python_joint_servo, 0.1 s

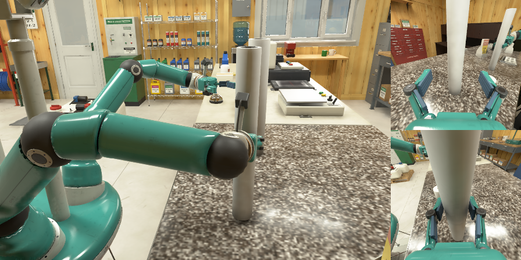R joints 2 37 64 56 74 83, 620 -70 220, 18 94 -28, 98 -19 -1, 51. L joints 44 27 71 77 85 68, 567 439 228, 72 -70 0, -70 -72 0, 96. Torso joints 522. Camera 584 -705 491, -12 93 -36, 99 11 -3
right.servo_j([0.031, 0.649, 1.118, 0.970, 1.299, 1.447])
right.gripper.move(0.051)
left.servo_j([0.770, 0.478, 1.233, 1.341, 1.481, 1.189])
left.gripper.move(0.096)
torso.move(0.522)

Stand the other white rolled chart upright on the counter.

right.servo_j([0.030, 0.648, 1.122, 0.971, 1.296, 1.444])
right.gripper.move(0.041)
